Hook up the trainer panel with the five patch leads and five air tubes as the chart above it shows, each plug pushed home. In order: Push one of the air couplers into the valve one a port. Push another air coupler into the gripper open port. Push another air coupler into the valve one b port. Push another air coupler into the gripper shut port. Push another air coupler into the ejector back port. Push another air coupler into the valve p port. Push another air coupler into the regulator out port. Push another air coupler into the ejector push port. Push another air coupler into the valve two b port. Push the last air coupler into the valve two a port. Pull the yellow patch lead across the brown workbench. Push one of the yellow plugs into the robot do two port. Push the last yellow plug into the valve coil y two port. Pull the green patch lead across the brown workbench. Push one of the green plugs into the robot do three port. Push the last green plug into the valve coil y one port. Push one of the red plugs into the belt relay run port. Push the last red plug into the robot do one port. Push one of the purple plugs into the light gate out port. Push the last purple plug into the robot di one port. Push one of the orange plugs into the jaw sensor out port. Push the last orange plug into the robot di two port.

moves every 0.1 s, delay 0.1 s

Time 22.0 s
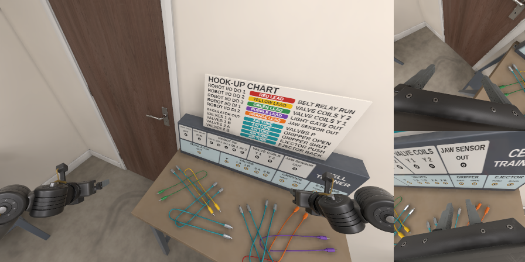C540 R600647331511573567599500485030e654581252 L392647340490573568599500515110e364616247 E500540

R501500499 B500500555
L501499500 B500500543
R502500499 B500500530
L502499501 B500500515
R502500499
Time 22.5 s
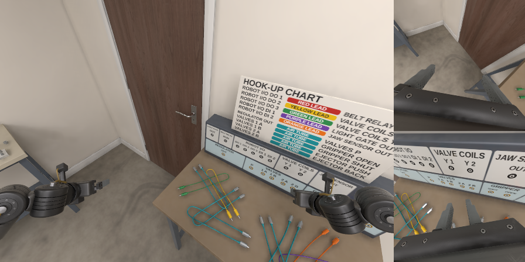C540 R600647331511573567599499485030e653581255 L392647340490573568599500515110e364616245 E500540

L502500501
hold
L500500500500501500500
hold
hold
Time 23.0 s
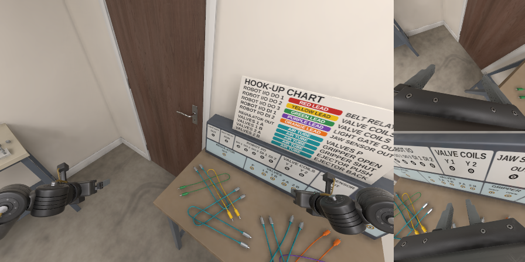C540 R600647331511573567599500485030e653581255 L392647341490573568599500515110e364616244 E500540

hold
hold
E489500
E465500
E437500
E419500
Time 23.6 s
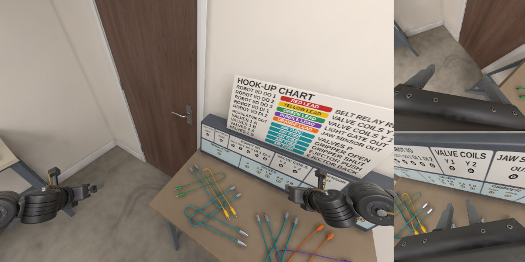C540 R593647337506573568600500492030e651581266 L384647333486573567598500521110e363616235 E496540

E424500
E448500
hold
hold
hold
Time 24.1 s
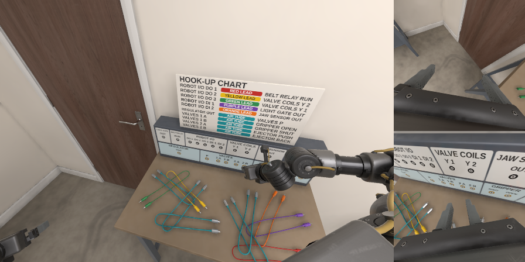C540 R556647360485573567598500522030e633581309 L358647294466573560587500549110e367616194 E479540

hold
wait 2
R492510493497499499500
R484521485494498499500
R475533477489496498500
R472539473485494496500
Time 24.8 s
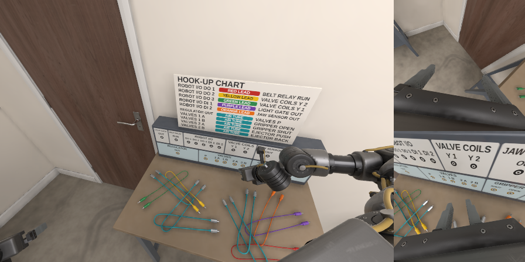C540 R552650358485575564597500524030e629584312 L358647293466573559587500550110e367616193 E478540

R470542470482493494500
R471543470482493494500
R474541472484494494500
R478538476486495495500
R485532483491497497500
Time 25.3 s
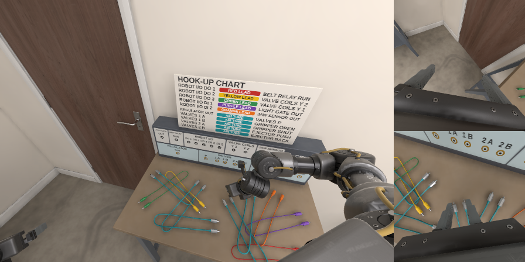C540 R539669344485590541594500534030e612597322 L358647293466573559587500550110e367616193 E478540

R491527490494498498500
R496517495
R498507498
hold
hold
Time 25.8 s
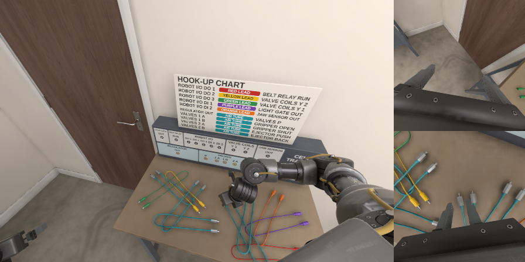C540 R534680340487594532593500537030e605604322 L358647293466573559587500550110e367616193 E478540

hold
R501509500
R502518499
R502525499e504508491
R501523499500501500500
R500520500
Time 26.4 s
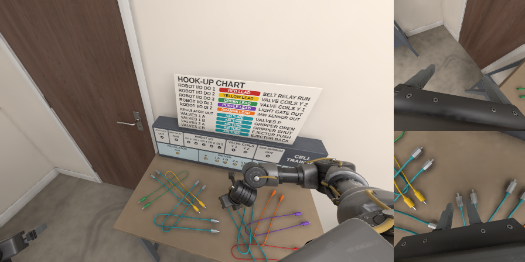C540 R535686339488594532593500537030e606606320 L358647293466573559587500550110e367616193 E478540

R500515499
R500509500
hold
hold
hold
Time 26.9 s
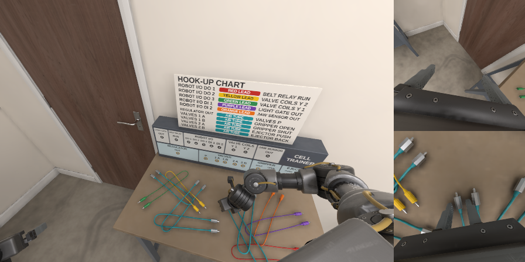C540 R535692339488594532593500536030e606608318 L358647293466573559587500550110e367616193 E478540

R500500500500500500470
hold
hold
hold
hold
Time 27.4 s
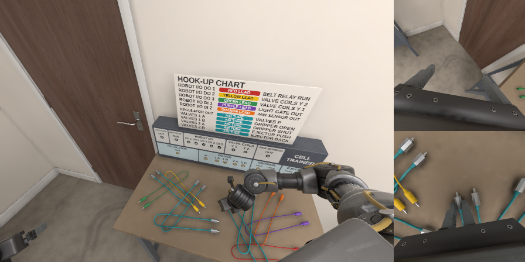C540 R535692339488594532593500536014e606608318 L358647293466573559587500550110e367616193 E478540

hold
R500498500
R499486503501500501500
R497472507502501503500
R495462510506504509500
R493459512509508515500
R492461514512511520500
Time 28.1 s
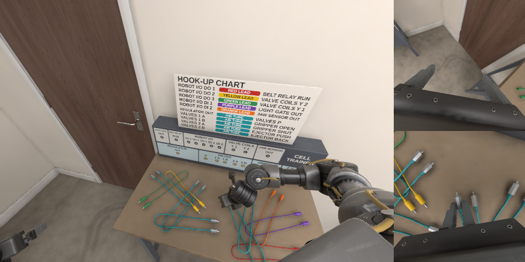C540 R534683341484592535594503534014e609605319 L358647293466573559587500550110e367616193 E478540

R491461519513512522500
R490466526512514521500
R488472535509515519500e509501489
R485484543503517513500e488504508
R484493547497518505500e469506526
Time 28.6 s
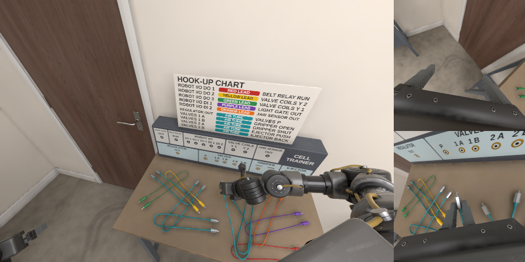C540 R529667351467577555594529517014e620602310 L358647293466573559587500550110e367616193 E478540

R487500541492517497500e454503539
R492502532490514491500e446501543
R495502528489512488500e439500542
R496505529488511484500e428500540
R497509531487511481500e423497536
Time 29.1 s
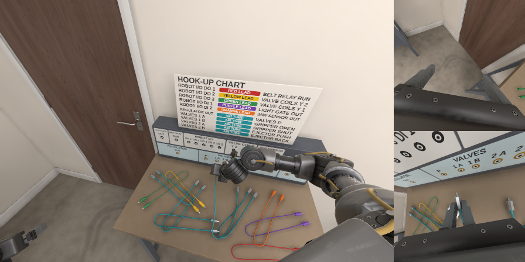C540 R524666369482582554596526491014e601603325 L358647293466573559587500550110e367616193 E478540

R498518529489510482500e432496527
R501525524491508486500
R503528518495504491500
R504523513
R504514506
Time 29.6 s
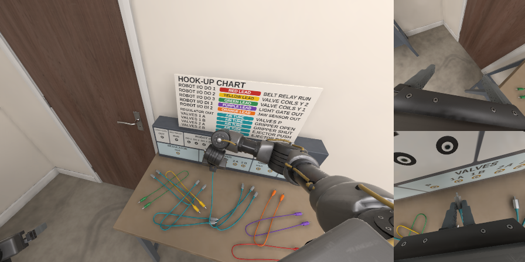C540 R524674382510591540597500475014e575603336 L358647293466573559587500550110e368616193 E478540

R503506502
hold
hold
hold
R500500500
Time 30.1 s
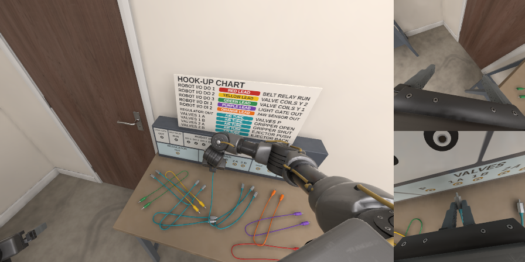C540 R524678384510591540597500475014e574604336 L358647293466573559587500550110e367616193 E478540

hold
hold
R504500504498500501500
R508499508496500502500
R509499510496500502500
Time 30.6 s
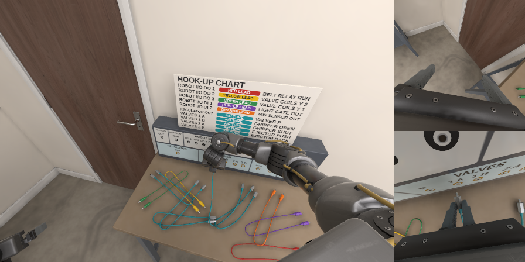C540 R524678384510591540597500476014e574603336 L358647293466573559587500550110e367616193 E478540

R506499509
R504500509499500500500
R502499509
R501500506
hold
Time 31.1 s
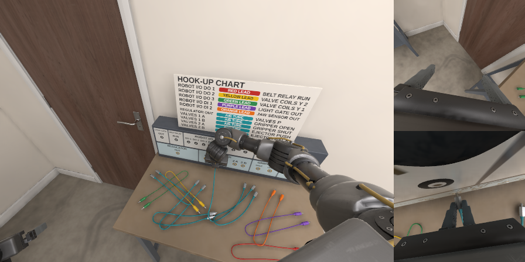C540 R527678388509593536597500476014e575601337 L358647293466573559587500550110e367616193 E478540

hold
R501500503
R502500506
R503500510
R503500512
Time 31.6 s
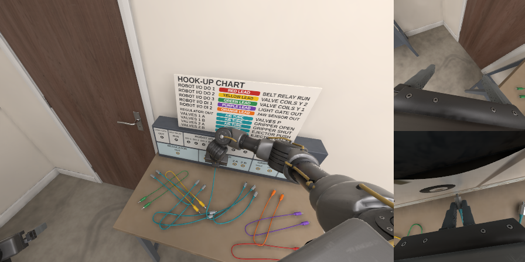C540 R527678389509593535597500476014e575601337 L358647293466573559587500550110e367616193 E478540

R503501513
hold
R502501509
R501501505
R501501501
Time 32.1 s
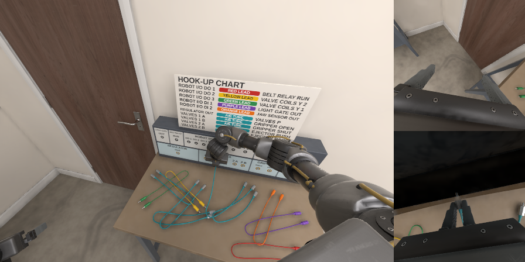C540 R528678391509594534597500476014e575601339 L358647293466573560587500550110e367616194 E478540

hold
hold
R500501501
hold
hold
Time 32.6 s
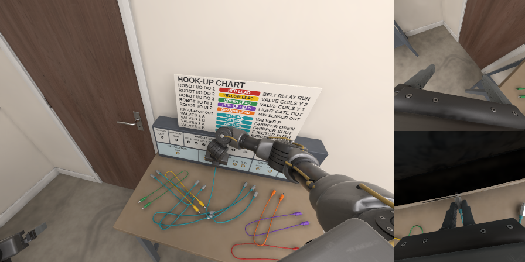C540 R528678390509593536597500475014e575601337 L358647293466573559587500550110e367616193 E478540

R500500501500500500516
hold
hold
hold
R499494496
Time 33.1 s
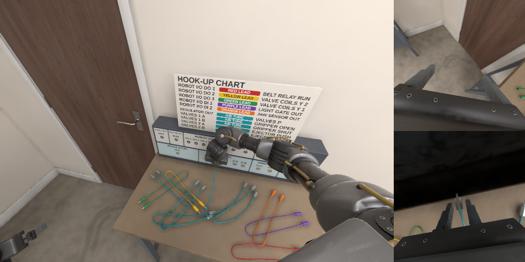C540 R527678390509593536597500475030e575601337 L358647293466573559587500550110e367616193 E478540

R499482491
R505474487505502500500
R518474487513505500500
R531482486520509501500
R538491485524512502500
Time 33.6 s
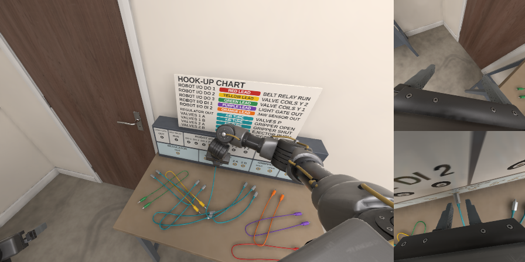C540 R530670386510590542596502473030e580600336 L358647293466573559587500550110e367616193 E478540

R541498481523515503500e540526465
R542501477518516502500e530544450
R539501476511516501500e517557442
R531502480504513500500e500559439
R523503485499510499500e486554442
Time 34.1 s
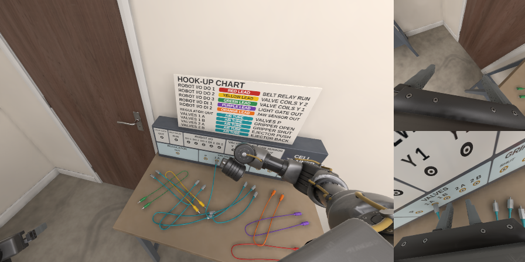C540 R547668377519574564588516455030e595615319 L358647293466573559587500550110e367616193 E478540

R521505487496508498500e479547448
R520505487495507498500e477537456
R520505487495507498500e479528463
R522510484492508497500e481523466
R524518481489509496500e486517471
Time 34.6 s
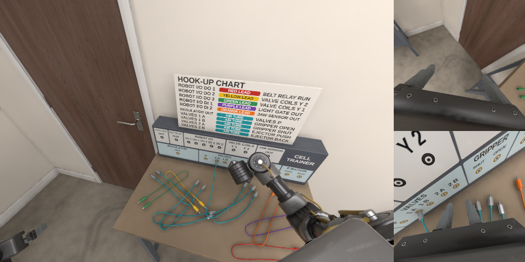C540 R557670371528577557581512443030e587636295 L358647293466573559587500550110e367616193 E478540

R520524483490507496500e499507483
R513524490493505497500e513497497
R507518496
hold
hold
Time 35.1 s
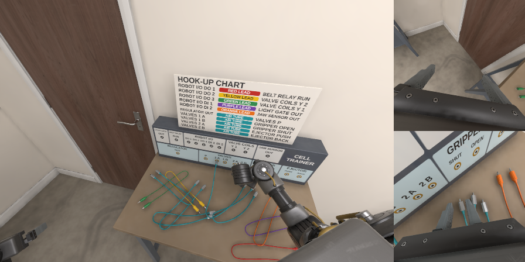C540 R565679365537582543575500434030e587638289 L358647293466573559587500550110e367616193 E478540

hold
hold
hold
R497514499500497500500
R495527498500494500500
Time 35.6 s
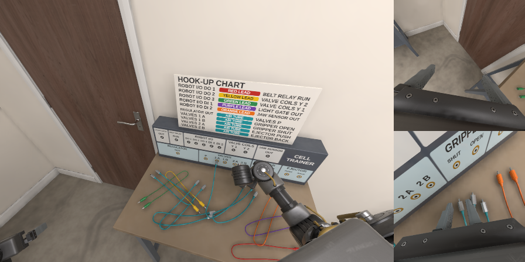C540 R565680365537582543575500434030e589638289 L358647293466573559587500550110e367616193 E478540

R498532497
R501528498499497500500
R501517498
R501507499
hold
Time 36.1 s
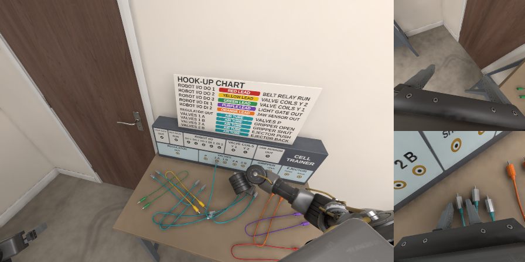C540 R564691364535582545579500439030e600626301 L358647293466573559587500550110e367616192 E478540

hold
hold
R500500500500500500470
hold
hold
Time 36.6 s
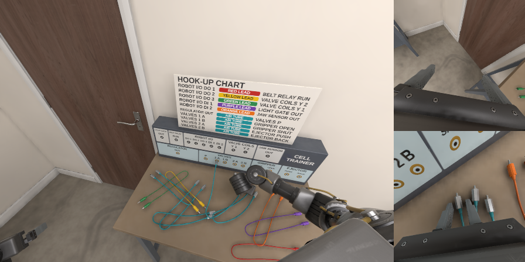C540 R564691364535582545579500439030e601626301 L358647293466573559587500550110e367616193 E478540

hold
hold
hold
R501492500
R502477500500499501500
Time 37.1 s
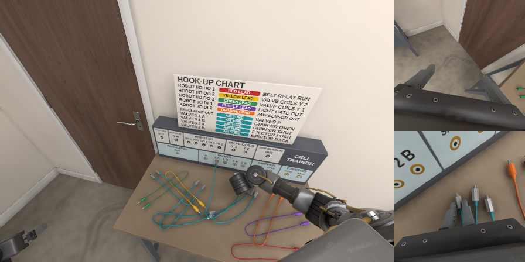C540 R564691364535582545579500439014e601626301 L358647293466573559587500550110e367616193 E478540

R505461500500496501500
R509450500501492500500e466539448
R518450498501488498500e466534446
R530456496501484498500e469526451
R542467495501482498500e475518458
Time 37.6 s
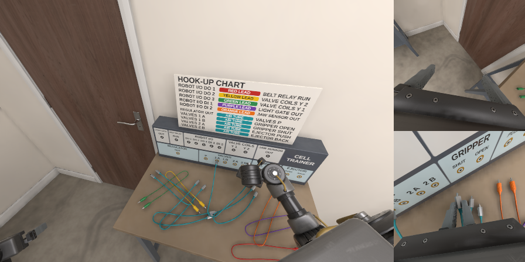C540 R568672364528583548586501449014e590640283 L358647293466573559587500550110e367616193 E478540

R552483495502482499500e483511466
R553498497502484499500e504504471
R545513503501487499500e547488474
R533523508501491499500e567478478
R519527511e558477486
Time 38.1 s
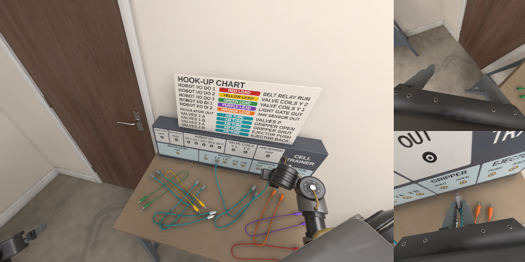C540 R590670363515582555596500473014e587644267 L358647293466573559587500550110e367616193 E478540

R508524510e533486493
R501513506
R499504502
hold
hold
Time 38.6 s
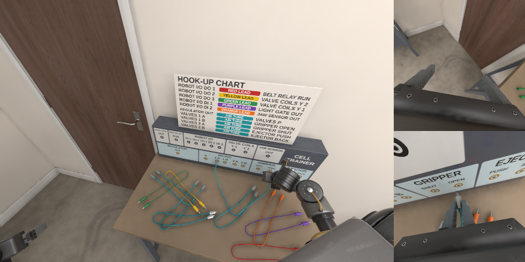C540 R593677366514582556597500475014e603638263 L358647293466573559587500550110e367616193 E478540

R504500504501500500500
R508500508502500499500
R508500510
R505500509
R502500509
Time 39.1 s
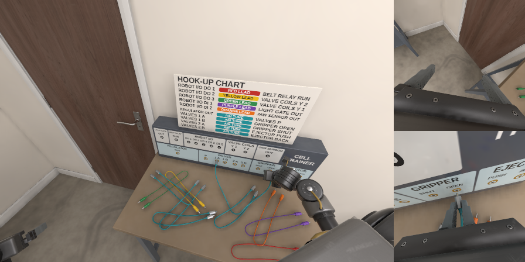C540 R595677369515581557597500476014e605637264 L358647293466573559587500550110e367616193 E478540

R502499508
R502499506
R501499504
hold
hold
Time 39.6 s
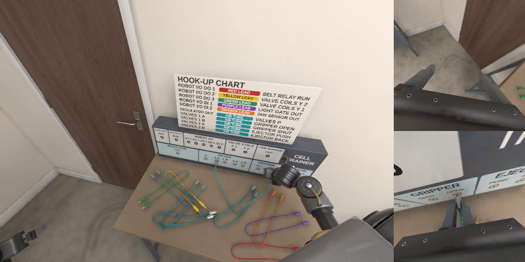C540 R596677371515581557597500475014e604637267 L358647293466573559587500550110e367616193 E478540

R501499506
R502499510
R503499512
R503499512
R502500510
R502500509
